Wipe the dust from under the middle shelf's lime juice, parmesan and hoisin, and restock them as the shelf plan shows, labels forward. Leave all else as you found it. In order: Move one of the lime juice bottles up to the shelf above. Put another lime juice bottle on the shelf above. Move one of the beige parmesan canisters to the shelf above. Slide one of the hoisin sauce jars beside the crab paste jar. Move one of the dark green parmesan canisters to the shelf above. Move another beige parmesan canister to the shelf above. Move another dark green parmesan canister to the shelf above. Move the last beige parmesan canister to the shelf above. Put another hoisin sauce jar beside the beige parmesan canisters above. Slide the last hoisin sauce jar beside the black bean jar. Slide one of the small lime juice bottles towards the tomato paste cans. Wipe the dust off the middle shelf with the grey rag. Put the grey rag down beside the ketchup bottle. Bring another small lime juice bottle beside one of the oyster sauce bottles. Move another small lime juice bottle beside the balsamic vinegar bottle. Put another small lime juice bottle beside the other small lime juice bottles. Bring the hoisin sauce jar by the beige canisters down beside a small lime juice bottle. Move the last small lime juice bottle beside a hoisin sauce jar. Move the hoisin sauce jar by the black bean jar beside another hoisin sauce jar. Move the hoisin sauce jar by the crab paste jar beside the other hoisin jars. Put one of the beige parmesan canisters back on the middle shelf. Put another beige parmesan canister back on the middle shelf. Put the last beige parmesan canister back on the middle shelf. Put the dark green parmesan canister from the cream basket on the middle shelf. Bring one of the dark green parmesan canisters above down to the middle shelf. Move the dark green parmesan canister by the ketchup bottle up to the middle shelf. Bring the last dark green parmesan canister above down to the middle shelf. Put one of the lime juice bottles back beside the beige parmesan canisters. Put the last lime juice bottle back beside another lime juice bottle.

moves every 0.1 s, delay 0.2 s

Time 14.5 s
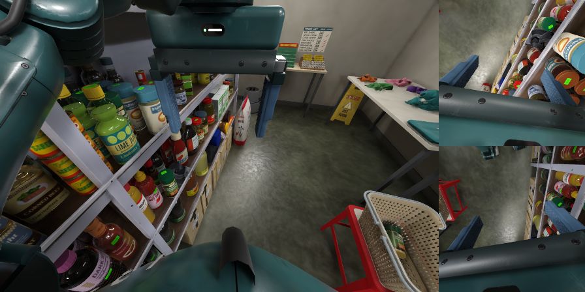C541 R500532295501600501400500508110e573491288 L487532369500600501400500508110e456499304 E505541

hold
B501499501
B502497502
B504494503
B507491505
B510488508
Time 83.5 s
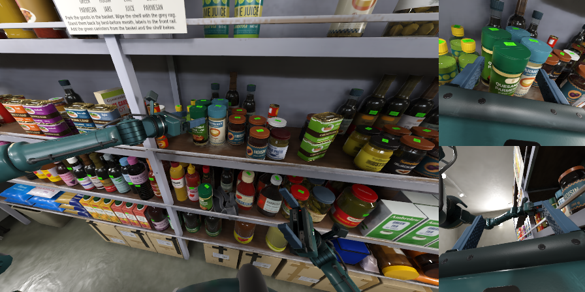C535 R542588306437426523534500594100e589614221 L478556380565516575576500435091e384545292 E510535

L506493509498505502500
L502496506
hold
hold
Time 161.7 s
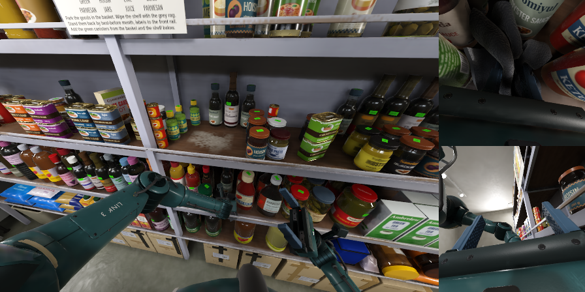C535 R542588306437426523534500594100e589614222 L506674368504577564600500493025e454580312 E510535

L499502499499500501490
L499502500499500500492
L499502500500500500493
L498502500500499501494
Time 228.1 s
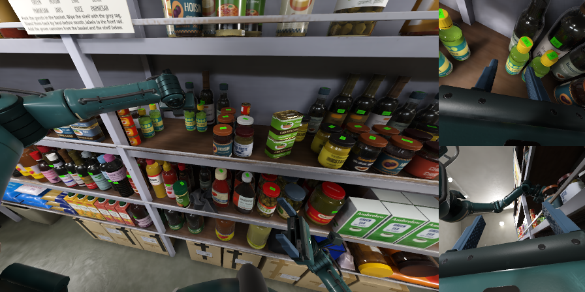C535 R542597305437426522533500594100e587615222 L456558396485557581598499519045e404529308 E510535

L449501491499481501500
L450501494500482501500
L458501499500485500500
L469502502500489500500
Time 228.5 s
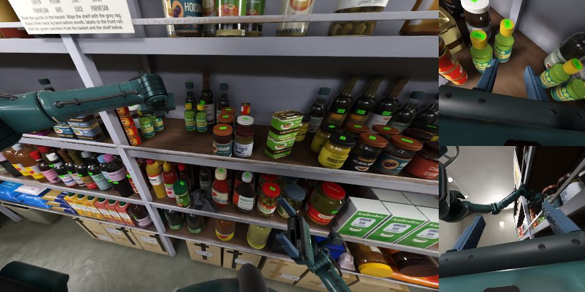C535 R542597305437426522533500594100e587615222 L434558391463557573589500546045e397529303 E510535

L484501502500494500500
hold
hold
hold
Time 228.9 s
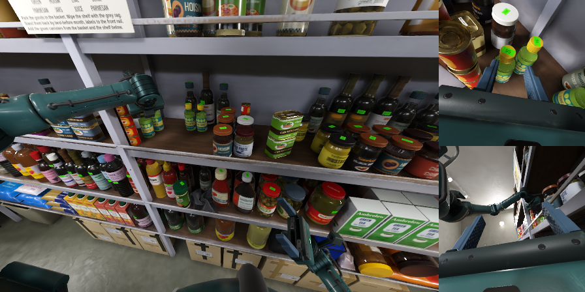C535 R542597305437426522533500594100e587615222 L425558392455558568584499555045e395530302 E510535

L492500504500497501500
L485501508500493501500
L484502511500493500500
L486501512500495500500
L491501507
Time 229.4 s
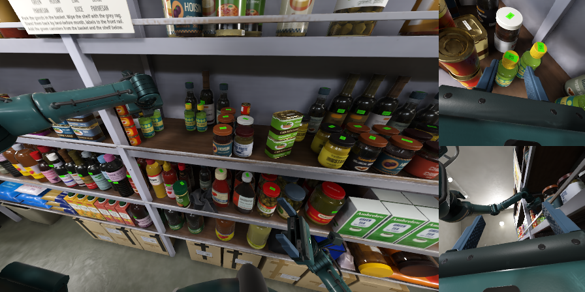C535 R542597305437426522533500594100e587615222 L421558394451557565580500560045e397530304 E510535

hold
L500500500
L500500500500500500460
L500500500500500500460
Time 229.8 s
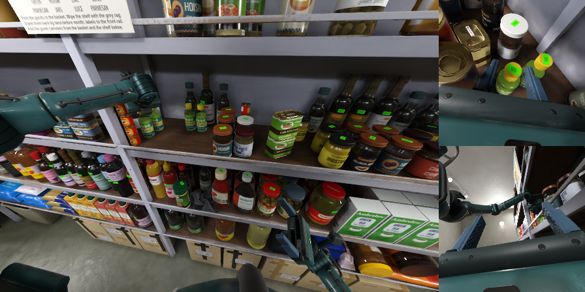C535 R542597305437426522533500594100e587615222 L418559396449557564578500563045e398531304 E510535

L500500500500500500460
L500500500500500500464
hold
hold
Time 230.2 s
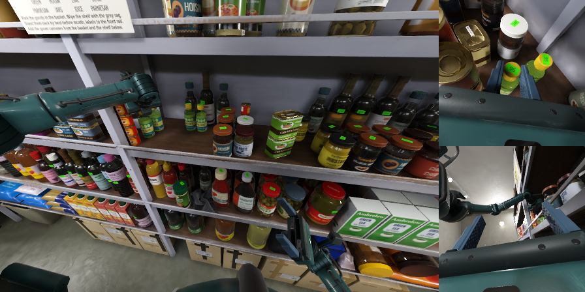C535 R542597305437426522533500594100e587615222 L418559396448557564578500563027e398531304 E510535

L500498500
L500491500e501493499
L501482500
L501477500
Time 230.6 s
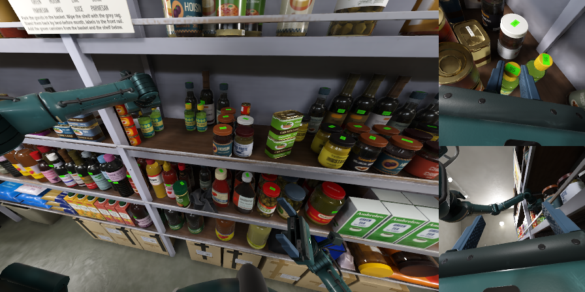C535 R542597305437426522533500594100e587615222 L418557396449558564578500563026e398529304 E510535

L501478500
L500486500
hold
hold
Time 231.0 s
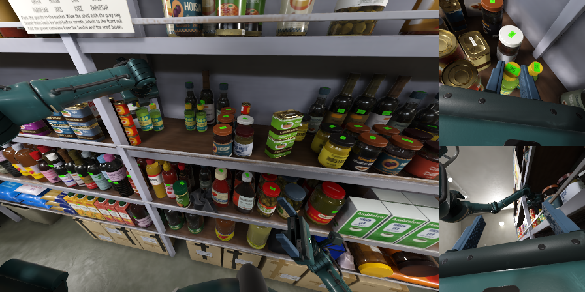C535 R542596305437426522533500594100e587615222 L418549396449558564578500563026e399526304 E510535

hold
L506504499501501500500
L513510499500502500500
L522513500500504500500
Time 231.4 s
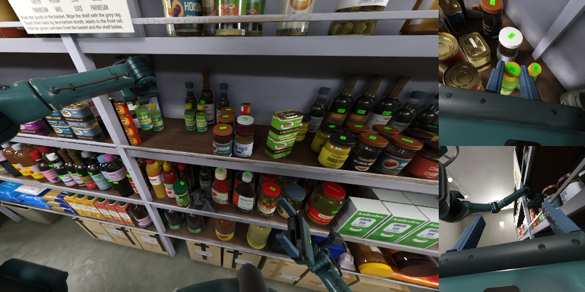C535 R542596305437426522533500594100e587615222 L419550396449557564578500562026e399527304 E510535

L530514501500505500500
L535511501500506500500
L537506500500506500500
L538503500500507500500e516495509
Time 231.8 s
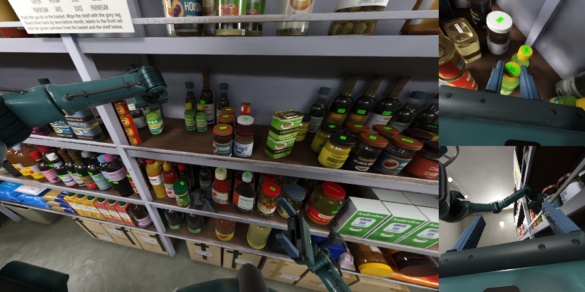C535 R542596305437426522533500594100e587615222 L433556397454557568583500556026e403528307 E510535

L539501500500507500500
L539499500500506500500
L538499500500506500500
L538498500500507500500
